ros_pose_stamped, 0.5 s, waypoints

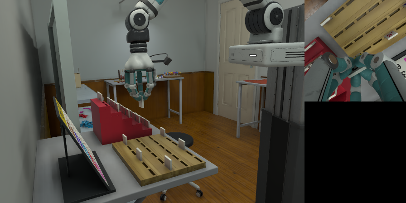R 590 189 173, -1 6 -100, 93 37 1, 12, tips 0 -13 145, 12 -6 145, 8 13 146, -8 13 146, -12 -6 146. Camera 596 967 324, -5 -98 -22, -100 6 -3
pose: {position: {x: 0.5904, y: 0.1886, z: 0.1729}, orientation: {x: -0.562, y: -0.827, z: -0.023, w: 0.024}}
gripper: {position: 0.0124}
thumb: {thumb_x: 0.0000, thumb_y: -0.0128, thumb_z: 0.1449}
index: {index_x: 0.0124, index_y: -0.0062, index_z: 0.1455}
middle: {middle_x: 0.0079, middle_y: 0.0126, middle_z: 0.1459}
ring: {ring_x: -0.0080, ring_y: 0.0126, ring_z: 0.1459}
little: {little_x: -0.0120, little_y: -0.0060, little_z: 0.1457}

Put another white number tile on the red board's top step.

pose: {position: {x: 0.7022, y: 0.1029, z: 0.1924}, orientation: {x: -0.563, y: -0.825, z: -0.034, w: 0.034}}
gripper: {position: 0.0000}
thumb: {thumb_x: 0.0000, thumb_y: -0.0124, thumb_z: 0.1447}
index: {index_x: 0.0109, index_y: -0.0038, index_z: 0.1437}
middle: {middle_x: 0.0060, middle_y: 0.0091, middle_z: 0.1439}
ring: {ring_x: -0.0059, ring_y: 0.0090, ring_z: 0.1440}
little: {little_x: -0.0095, little_y: -0.0027, little_z: 0.1438}
